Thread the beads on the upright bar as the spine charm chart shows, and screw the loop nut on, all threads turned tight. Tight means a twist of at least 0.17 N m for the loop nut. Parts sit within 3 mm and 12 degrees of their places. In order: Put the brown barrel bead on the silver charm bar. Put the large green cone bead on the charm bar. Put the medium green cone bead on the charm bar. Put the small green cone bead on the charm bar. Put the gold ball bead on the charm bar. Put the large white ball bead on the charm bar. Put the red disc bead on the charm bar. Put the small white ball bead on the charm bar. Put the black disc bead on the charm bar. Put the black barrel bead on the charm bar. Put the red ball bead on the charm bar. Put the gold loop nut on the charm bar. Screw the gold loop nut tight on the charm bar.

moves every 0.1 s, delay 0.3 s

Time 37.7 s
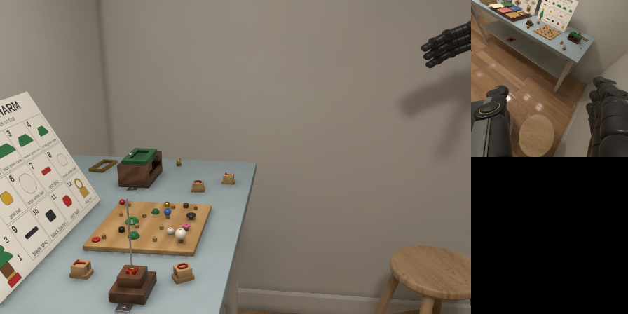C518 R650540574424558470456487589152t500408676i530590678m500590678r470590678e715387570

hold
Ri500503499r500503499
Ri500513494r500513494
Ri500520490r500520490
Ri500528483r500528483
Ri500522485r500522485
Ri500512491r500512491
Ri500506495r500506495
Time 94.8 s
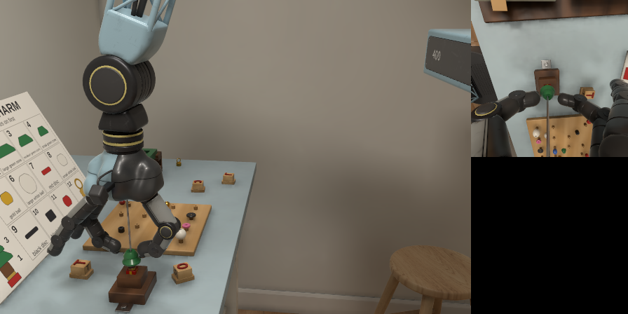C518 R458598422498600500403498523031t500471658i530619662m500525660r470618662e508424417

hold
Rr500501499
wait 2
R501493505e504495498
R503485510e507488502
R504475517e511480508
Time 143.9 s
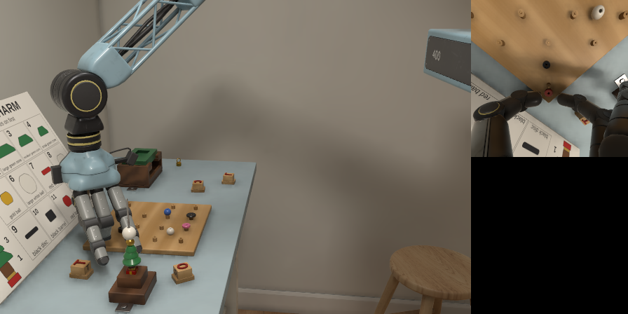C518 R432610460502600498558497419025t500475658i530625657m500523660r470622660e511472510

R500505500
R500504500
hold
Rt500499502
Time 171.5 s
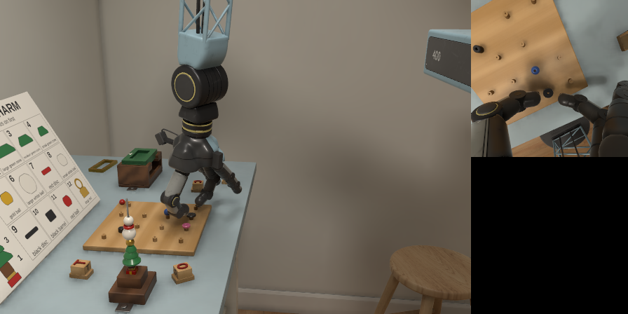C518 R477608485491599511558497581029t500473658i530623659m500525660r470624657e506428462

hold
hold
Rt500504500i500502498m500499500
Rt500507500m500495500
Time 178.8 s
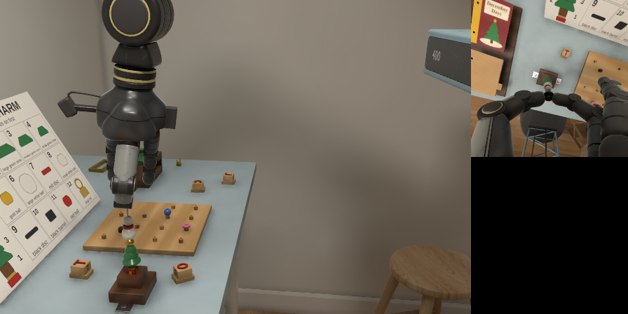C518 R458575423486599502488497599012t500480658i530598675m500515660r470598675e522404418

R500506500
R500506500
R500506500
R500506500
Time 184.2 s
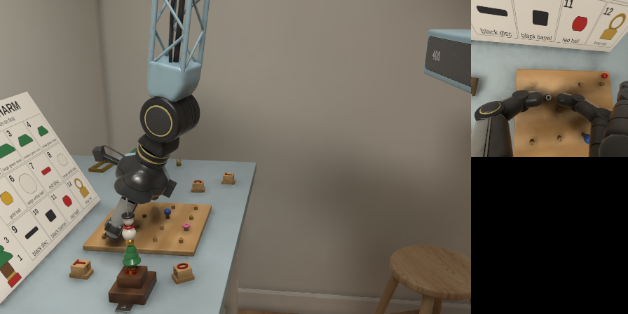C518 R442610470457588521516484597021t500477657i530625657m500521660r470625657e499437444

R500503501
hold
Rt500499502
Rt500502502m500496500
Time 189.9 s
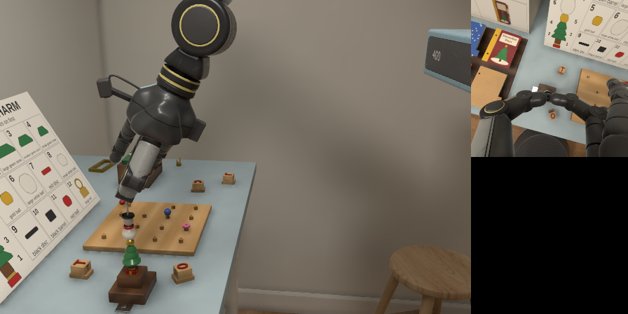C518 R458572422454589498489496599005t500483658i530610668m500511660r470611668e524400432

R500502501
R500504501
R500506501
R500506500
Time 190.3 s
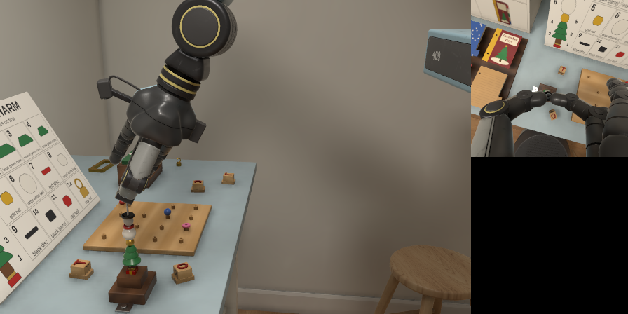C518 R458572422453589498489496599005t500483658i530610668m500511660r470611668e524400432

R500506500
R500506500
R500506501
R500506501
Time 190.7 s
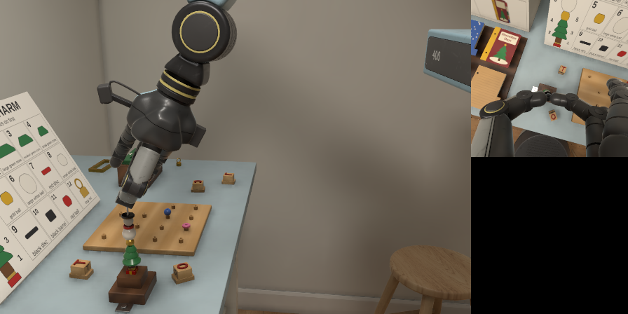C518 R458574422454589498489496599005t500483658i530610668m500511660r470611668e523402432

R500506500
R501506500
R501506500
R500505500t500502499m500498499
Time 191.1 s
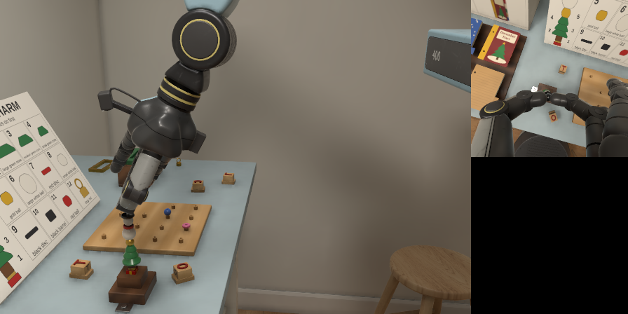C518 R458576422454589498489496599005t500483658i530610668m500511660r470611668e521404433

R500503500t500501500m500499500
Rt500499500m500501500
hold
Rt500498500m500502500
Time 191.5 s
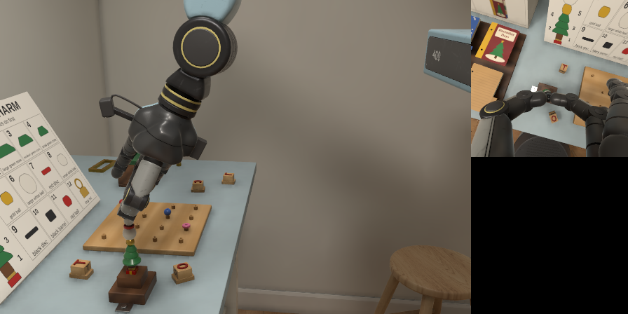C518 R458579422454589498489496599005t500483658i530610668m500511660r470611668e519406433

Rt500498500m500502500
Rt500495500i500507495m500506500r500507495
Ri500511492m500507500r500510493
Ri500511492r500511492
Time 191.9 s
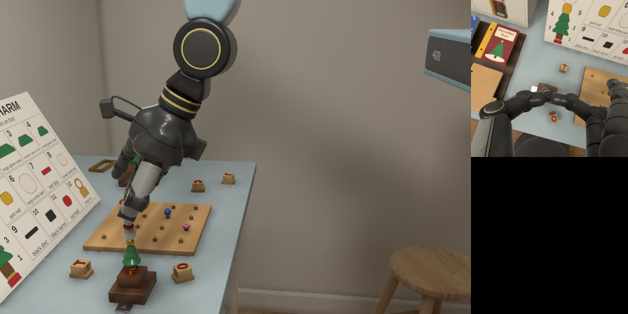C518 R458579422454589498489496599007t500482658i530610668m500512660r470611668e519406433

Ri500508494r500507494
Ri500505496r500504496
Rr500502498
Rt500501500r500503497
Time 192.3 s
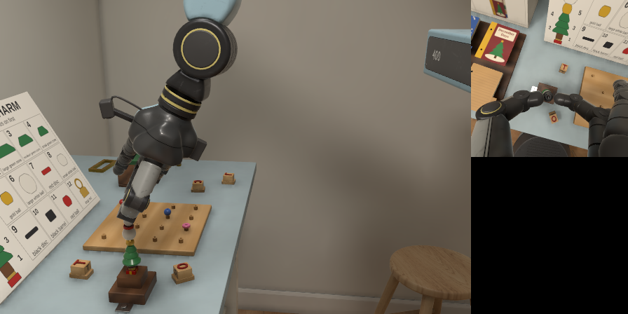C518 R458579422453589498489496599018t500478658i530621660m500519660r470622660e519406433

Rt500501500r500503497
Rr500505496
Rr500505496
hold
R500498500r500503497
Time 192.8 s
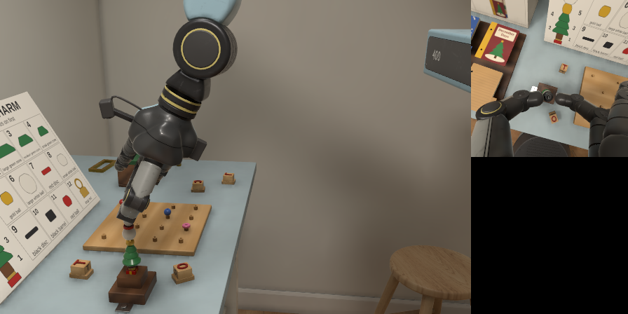C518 R458579422453589498489496599019t500478658i530625657m500520660r470619662e519406433

R500491500
R500482500t500498500m500502500
R500473501500501500500
R500470507500502502500e521478498
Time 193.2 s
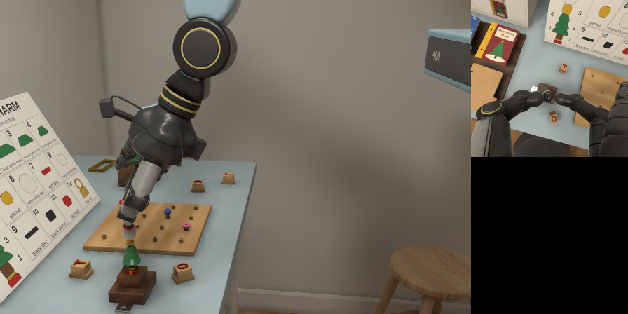C518 R458578422453588498489496599018t500478658i530625657m500520660r470624658e520405433

R498476520499506507500e514485507
R497487532499510512500e503496515
R496498540500513514500e492507517
R495506541501514514500
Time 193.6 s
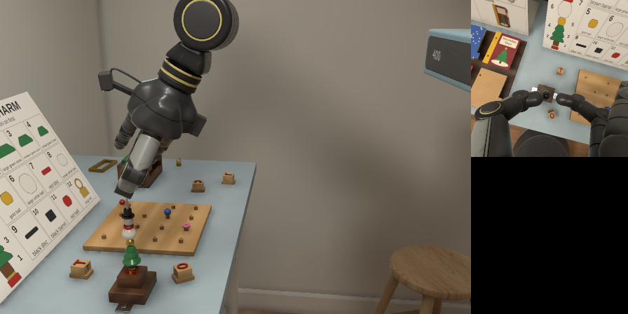C518 R458567426450586500492496600022t500476658i530625657m500521661r470624657e527397433

R494511541502515513500
R493515543503516512500
R492518545503517510500
R490520547503518508500
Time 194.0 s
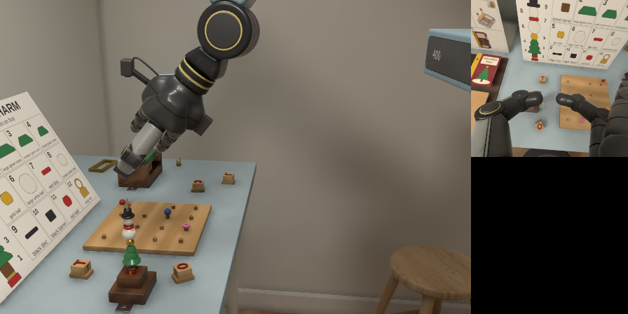C518 R456567440437577509509496599022t500476658i530625657m500522661r470624657e524399438

R488522548503519505500
R487524548503520502500e479530495
R486525546501519499500e482528495
R485526545500519497500e484526497
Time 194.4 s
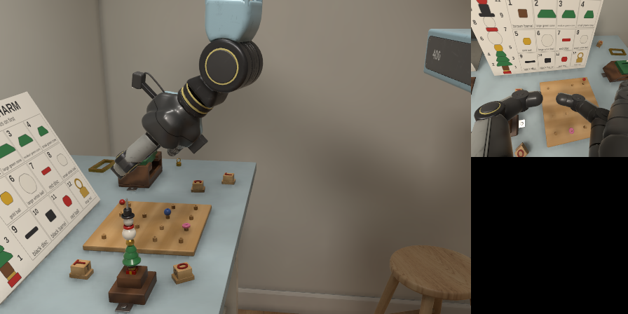C518 R451575461433568530536495593022t500476658i530625657m500522661r470624657e513413441

R484526544498518494500e486523499
R484526542496518492500
R484524539495517491500
R486522534494515491500
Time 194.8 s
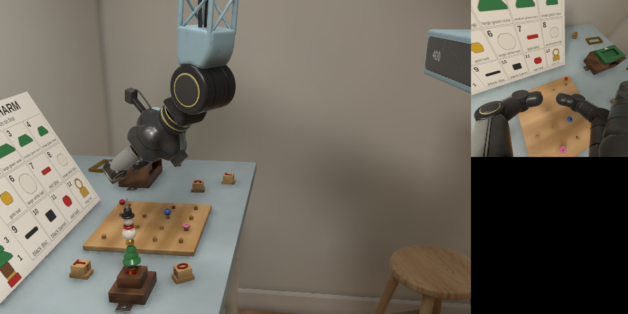C518 R445586480446571545559494581022t500476658i530625657m500522661r470624657e506424441

R489516523494510493500
R493510515496506496500
R496508510497504497500e494514480
R497508510497504497500e493519468
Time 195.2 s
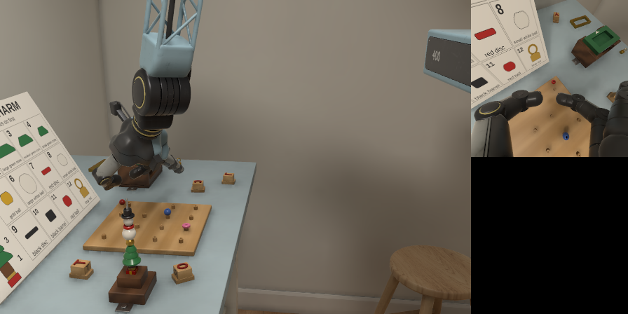C518 R440595494464580549573492568022t500476658i530625657m500522661r470624657e501432438

R498510510497505496500e493528452
R496508511498505497500e494538440
R492508509497504498500e495549433
R491508508497503498500e496551444
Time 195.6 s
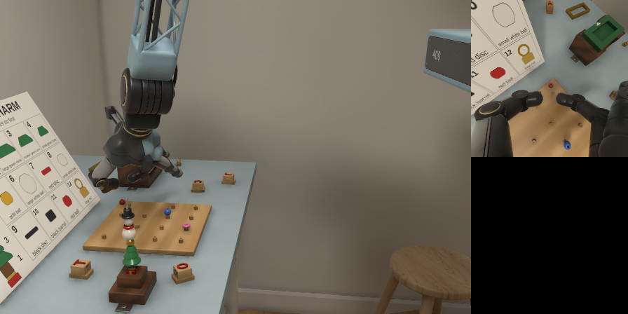C518 R439599499471583547577491563022t500476658i530625657m500522661r470624657e499440427

R495511509498503497500e497543465
R496512510498504497500e496532487
R497514508498503497500e495525499
R498514505498502498500e496518502
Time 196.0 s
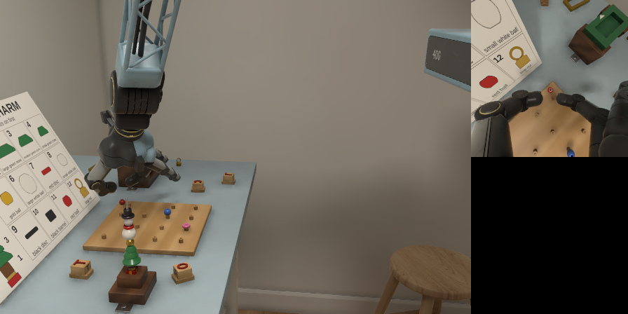C518 R436603502476586545580491559022t500476658i530625657m500522661r470624657e497458407

R500509503e497511503
hold
R500501501
R500501501
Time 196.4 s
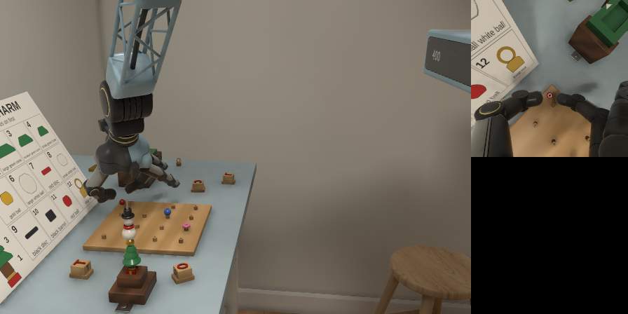C518 R435608505480588543582490557022t500476658i530625657m500522661r470624657e495466406

hold
hold
R501499500
hold
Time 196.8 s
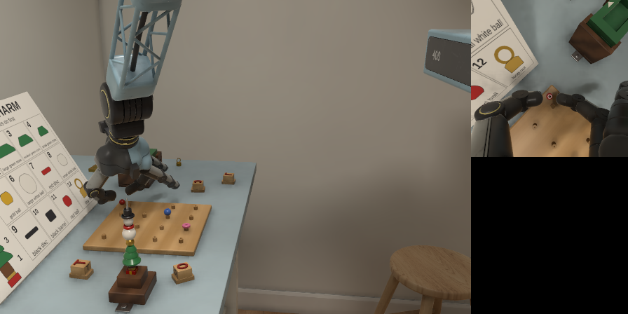C518 R435608505480588543582491557022t500476658i530625657m500522661r470624657e495466407

hold
hold
R501503501500501500500
R501507501
R502510500
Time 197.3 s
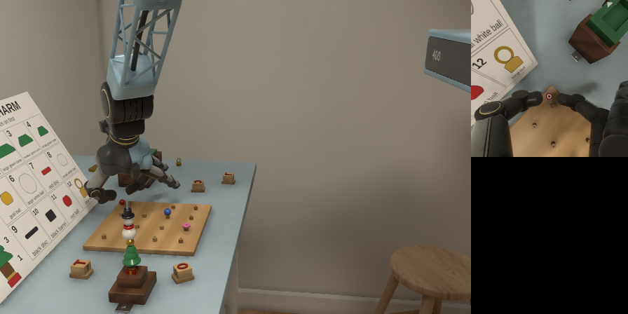C518 R435608505480588543582491557022t500476658i530625657m500522661r470624657e495466407

R501509500
R501507501
R500505501
R500504500
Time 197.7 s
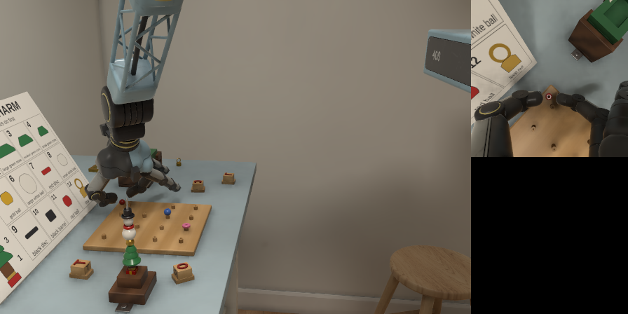C518 R436610505481588543582491556022t500476658i530625657m500522661r470624657e495468407

R501504500
R501503500
R501502500t500500501m500499500
Rt500504501m500496500
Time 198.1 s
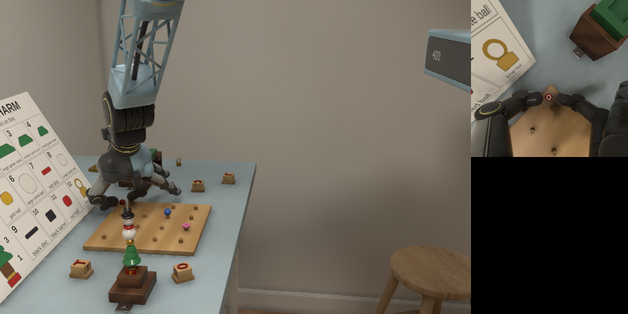C518 R436612505480588543582491556022t500477657i530625657m500522661r470624657e494469408

Rt500505501m500494500
R501501500
Rt500503500m500494499
Rt500503500m500494499
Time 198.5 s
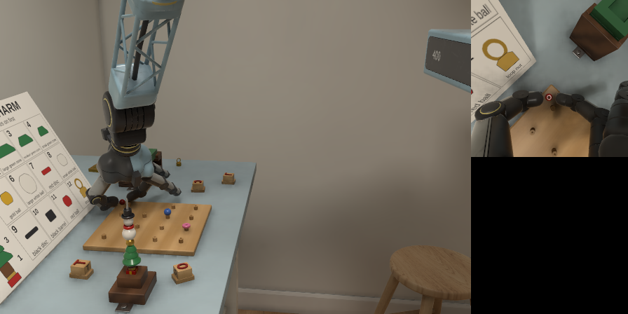C518 R436612505480588543582491556016t500479657i530625657m500519661r470624657e494469409

Rt500503500m500495500
Rt500503500m500495500
Rt500499500i500499501m500498499r500499501
Rt500499499i500497502r500495504
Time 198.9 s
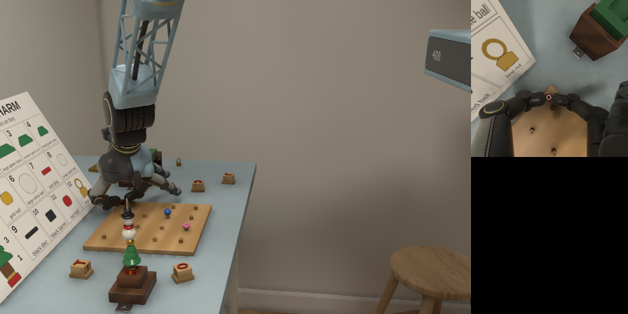C518 R436612505480588543582491556007t500483658i530625657m500512660r470624657e494469409

Ri500496503r500493506
Ri500497503m500499499r500493506
R500501499i500494505r500495504
hold
R500500500t500502499m500497498r500496503
R500498500t500502500i500494504r500493505
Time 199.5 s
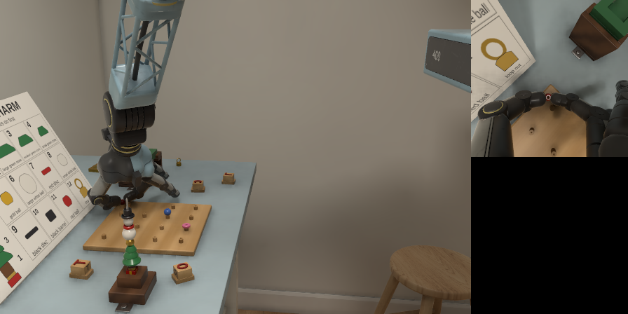C518 R436612506481588543582491556007t500482657i530621660m500512660r470618663e494469408

R500494500t500503499i500493505m500496498r500492505
R500488500t500503500i500493505r500493504
R501479498501499501500t500502500i500495503m500498500
R502472495502498502500i500498501r500499500
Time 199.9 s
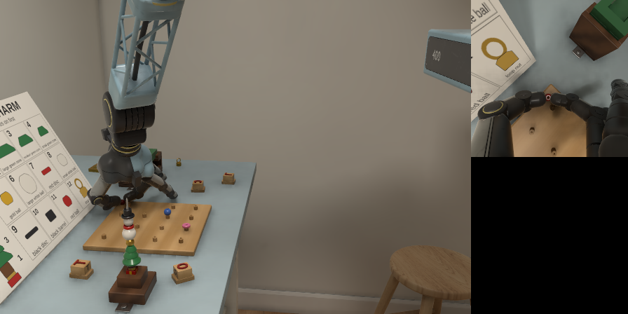C518 R436612505481588543582491556006t500482657i530613666m500512659r470612667e494468408

R503473491503496502500r500502499
R504482490504496502500i500502499m500497498r500503498e507470502
R506491492504496502500e504466523
R506493492504496503500e503457547
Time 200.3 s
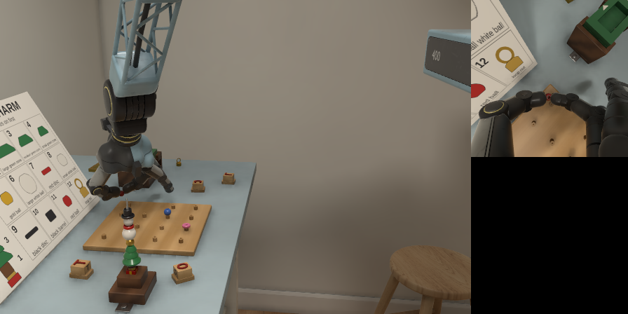C518 R436603504478587544581491558006t500483658i530608670m500512660r470606670e497457408

R505491492503496503500t500503499i500499500m500496498r500500501e505456555
R504489488503495503500i500498501m500495498r500497502e507464548
R505488481505493504500i500496502r500494503e509468545
R507484475506490506500t500504498i500494504m500494497r500495503e510471537
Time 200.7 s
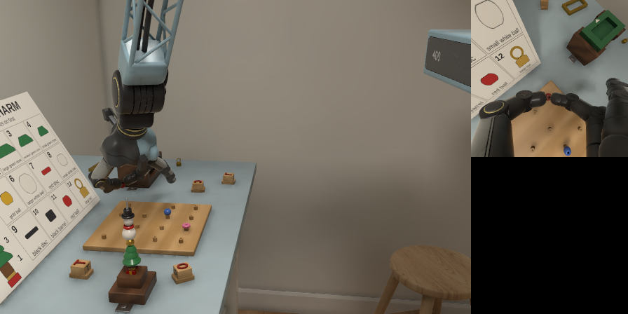C518 R438599500473584547578491562006t500482658i530610669m500512660r470609668e498446417

R510481471507487507500i500493504r500494503e511475524
R511480464507485508500i500494503r500494503
R511479459506483508500
R511477456504481507500i500496502r500497502
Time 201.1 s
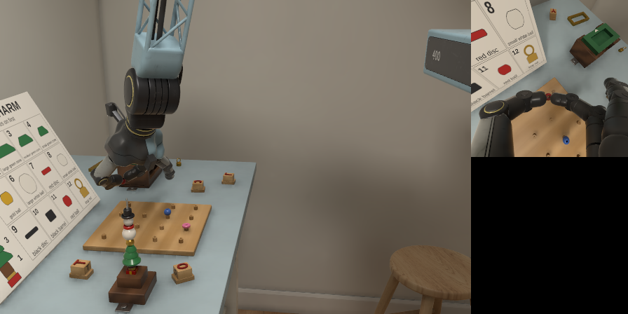C518 R440594493463578550572490569006t500483658i530606671m500512660r470604671e501432434

R512477455503480505500
R511478452501480503500
R509479451499480500500
R508479452498480496500
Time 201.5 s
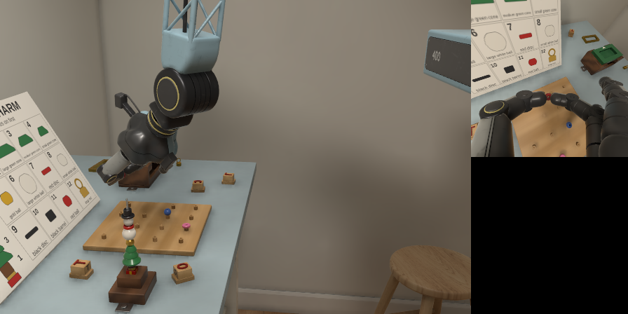C518 R444584477444569545555490583006t500483658i530599674m500512660r470599674e506423437

R507481453497481493500e521471496
R505483454497482490500e523471494
R503485456498483487500e523473494
R502487459498485486500e522476492
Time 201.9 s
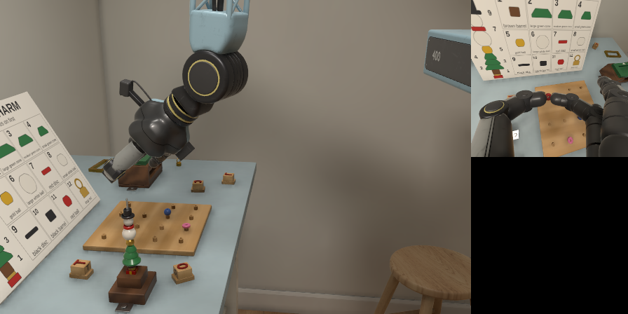C518 R447575457433569528530491595006t500483658i530597675m500512660r470598675e513413436

R501490462498487485500e518481489
R501496465499489486500
R501501471500491488500
R502506479500494492500m500495498
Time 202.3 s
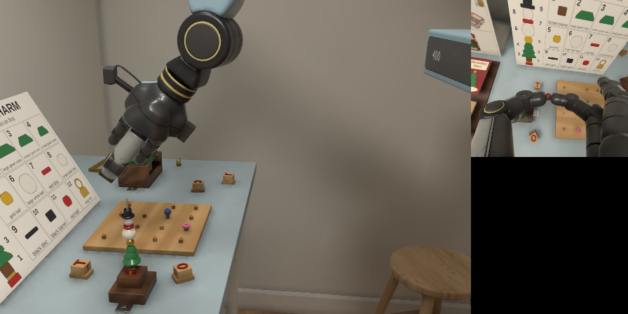C518 R449568436441580509503491600006t500483658i530597675m500512660r470598675e524401431

R502508487500497496500t500503498i500502499m500496498r500501499
R501507493i500505497m500497499r500505497
Rt500502499i500508495r500508496
Ri500509495r500508495
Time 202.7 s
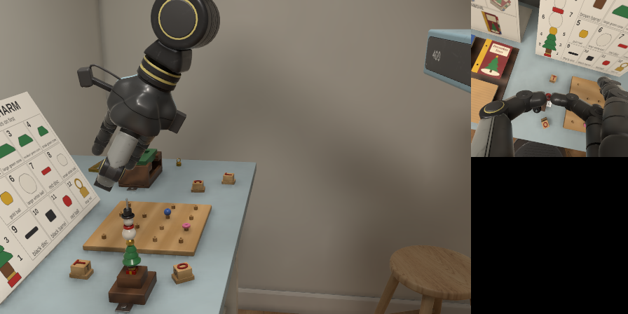C518 R450568426452588504492491599006t500483658i530597675m500512660r470598675e525400426

Ri500507496r500506496
hold
Ri500503498r500504498
hold
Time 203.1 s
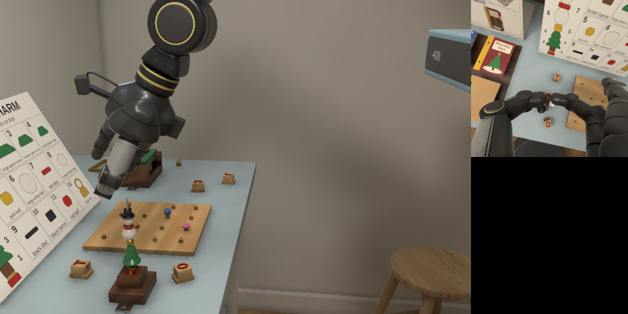C518 R450570424453588503491491599006t500483658i530606670m500512661r470606671e524401425

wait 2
R506500499
R512499497
R518500495
R518500495
